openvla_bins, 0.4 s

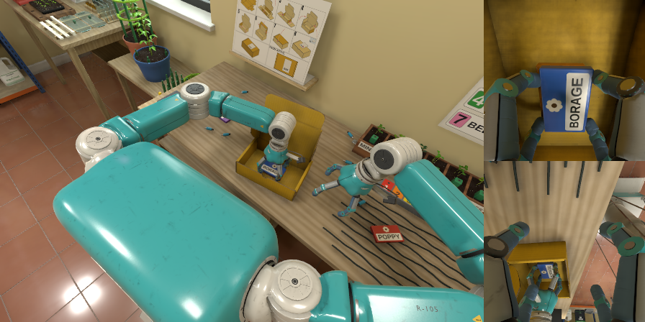R 261 88 659, -24 46 86, -96 0 -27, 106, tips 0 -60 123, 60 0 123, 0 60 123, -60 0 123. L 116 27 876, -3 62 79, 24 77 -59, 76, tips 0 47 123, 41 0 123, 0 -42 123, -45 0 123. Base. Camera 733, 3 -61 -79

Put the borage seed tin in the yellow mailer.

128 128 128 128 128 128 214 128 128 128 128 128 128 128 128 128 128 128 128 128 128 128 128 128 128 184 128 148 129 154 126 131 128 103 131 103 126 131 128 128 128
